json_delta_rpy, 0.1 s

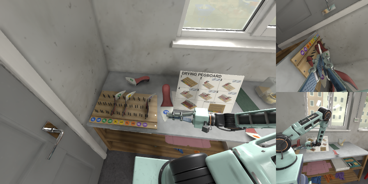R 336 -7 193, 18 94 -30, 20 26 94, 3. Base. Head 6 49. Camera -2 143 763, 66 7 -75, 10 -99 0

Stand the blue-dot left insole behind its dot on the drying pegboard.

{"arm": {"position": {"x": 9.9, "y": 15.9, "z": 4.6}, "rotation": {"roll": -4.2, "pitch": -5.5, "yaw": 2.8}, "grip": 0.00}}
